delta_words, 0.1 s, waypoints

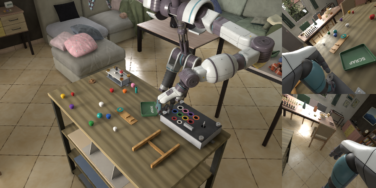R -309 550 1866, 1 100 0, -97 1 -25, 119, tips 21 -14 152, 30 130 154, 6 130 155. L 139 889 1027, 0 100 0, 95 0 30, 16, tips 22 -32 153, 23 -84 155, 9 -54 93. Base. Camera 1862, 0 60 80, 100 0 0

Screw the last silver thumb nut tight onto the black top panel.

R left 1 away 1 ccw 1t500500500i500500500 L right 0 tipaway 0 close 1t499500500i500503500m500500500 B500500500
